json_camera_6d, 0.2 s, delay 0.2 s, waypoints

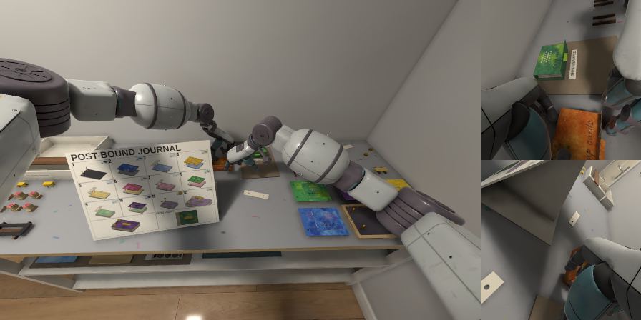R 4 41 733, 13 55 82, -99 0 15, 85, tips 21 -14 152, 21 130 153, 9 54 93. L -89 -6 815, -14 89 43, -80 15 -58, 32, tips 24 -22 137, 24 -95 139, 8 -54 93. Base. Head 5 43. Camera 570, 0 -73 -68
{"right": {"position": [0.004, 0.041, 0.733], "rotation": [-0.081, 0.832, -0.549, -0.989, 0.003, 0.150], "gripper": 0.085, "thumb": [0.021, -0.014, 0.152], "index": [0.021, 0.130, 0.153], "middle": [0.009, 0.054, 0.093]}, "left": {"position": [-0.089, -0.006, 0.815], "rotation": [0.582, 0.423, -0.695, -0.801, 0.151, -0.579], "gripper": 0.032, "thumb": [0.024, -0.022, 0.137], "index": [0.024, -0.095, 0.139], "middle": [0.008, -0.054, 0.093]}, "base": [0.000, 0.000, 0.000], "head": [0.088, 0.749]}

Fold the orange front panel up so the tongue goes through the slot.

{"right": {"position": [0.011, 0.025, 0.701], "rotation": [-0.066, 0.832, -0.551, -0.990, 0.013, 0.138], "gripper": 0.085, "thumb": [0.021, -0.013, 0.152], "index": [0.022, 0.130, 0.153], "middle": [0.009, 0.054, 0.091]}, "left": {"position": [-0.091, -0.028, 0.804], "rotation": [0.590, 0.417, -0.691, -0.797, 0.163, -0.582], "gripper": 0.032, "thumb": [0.024, -0.022, 0.138], "index": [0.024, -0.095, 0.139], "middle": [0.008, -0.054, 0.093]}, "base": [0.000, 0.000, -0.001], "head": [0.088, 0.746]}
